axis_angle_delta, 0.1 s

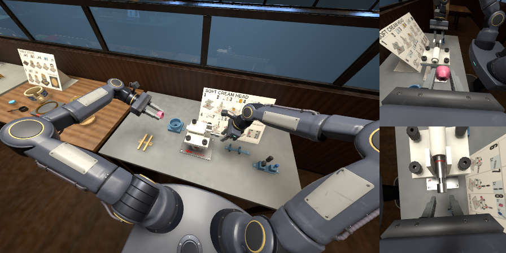R 453 -43 171, 0 35 -94, 100 0 0, 32. L 415 290 281, 0 -87 -50, -100 0 0, 34. Base. Camera 44 23 742, 58 17 -79, 28 -96 0

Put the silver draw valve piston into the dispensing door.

right position: 0.0 0.0 0.0; rotation: -0.74 -0.01 -0.67 0.1; gripper: 0.8
left position: 0.0 0.0 0.0; rotation: -0.99 0.12 -0.04 0.1; gripper: 2.3
base: 0.0 0.0 0.0
